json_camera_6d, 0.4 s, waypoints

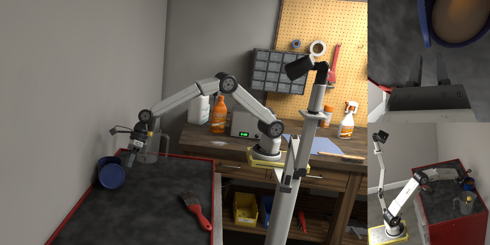R -210 156 1139, -33 93 -13, -36 0 93, 23. Camera 617, 8 -94 -32
{"arm": {"position": [-0.210, 0.156, 1.139], "rotation": [-0.872, -0.356, -0.335, -0.359, 0.001, 0.933], "gripper": 0.023}}

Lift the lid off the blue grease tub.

{"arm": {"position": [-0.223, 0.194, 1.133], "rotation": [-0.872, -0.356, -0.337, -0.361, 0.001, 0.933], "gripper": 0.023}}
